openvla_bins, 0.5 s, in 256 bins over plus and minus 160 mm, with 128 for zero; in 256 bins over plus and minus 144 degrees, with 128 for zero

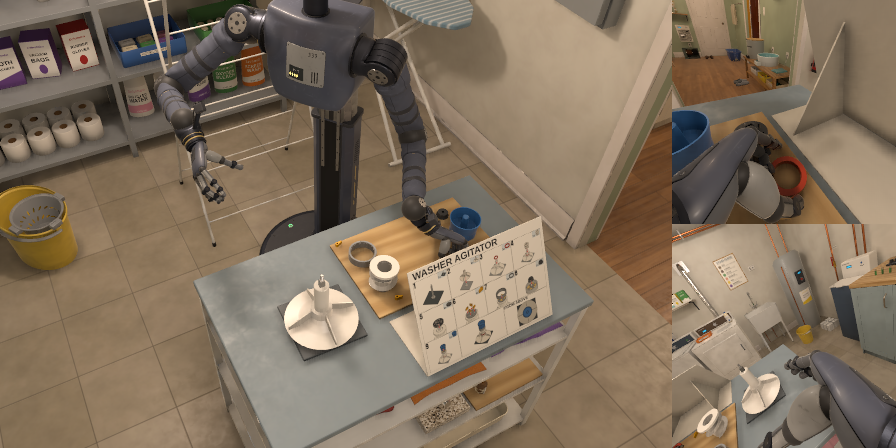R -286 -118 1689, 83 53 17, -30 70 -65, 96, tips 15 -12 123, 21 106 124, 4 106 125, -13 107 122, -28 104 102. L 356 131 1837, 13 98 14, -97 15 -17, 45, tips 16 -12 125, 15 -101 125, 6 -44 74, -10 -40 66, -22 -39 59. Base. Camera 1455, 2 -68 -73

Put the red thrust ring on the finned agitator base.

128 128 128 128 128 128 255 128 128 128 128 128 128 128 128 128 128 128 128 128 128 128 128 128 128 128 128 128 45 129 119 126 128 141 130 129 128 126 128 128 126 129 127 126 128 128 128
